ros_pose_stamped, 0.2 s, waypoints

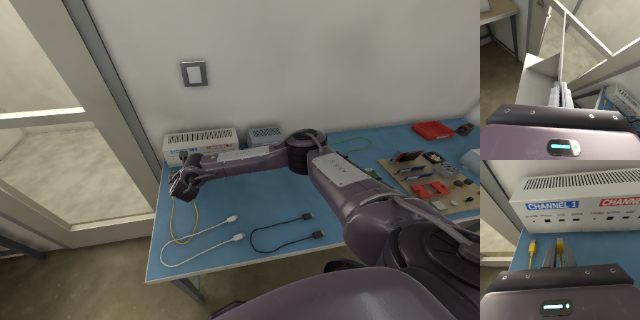R 639 -47 49, 81 -15 -56, -19 -98 0, 13. L 438 571 378, 77 -3 -63, 25 -91 34, 3. Base. Head -25 46. Camera 128 -30 598, 63 -30 -72, -42 -91 0
right_pose: {position: {x: 0.6391, y: -0.0475, z: 0.0489}, orientation: {x: 0.880, y: -0.084, z: 0.466, w: 0.042}}
right_gripper: {position: 0.0129}
left_pose: {position: {x: 0.4379, y: 0.5708, z: 0.3780}, orientation: {x: 0.883, y: 0.188, z: 0.416, w: 0.104}}
left_gripper: {position: 0.0027}
base: {forward: 0.0000, left: 0.0000, turn_left: 0.000}
head: {pan: -0.435, tilt: 0.802}

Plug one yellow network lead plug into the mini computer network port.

right_pose: {position: {x: 0.6255, y: -0.0717, z: 0.0861}, orientation: {x: 0.879, y: -0.086, z: 0.466, w: 0.044}}
right_gripper: {position: 0.0000}
left_pose: {position: {x: 0.4375, y: 0.5704, z: 0.3792}, orientation: {x: 0.883, y: 0.189, z: 0.417, w: 0.105}}
left_gripper: {position: 0.0002}
base: {forward: -0.0001, left: 0.0001, turn_left: 0.000}
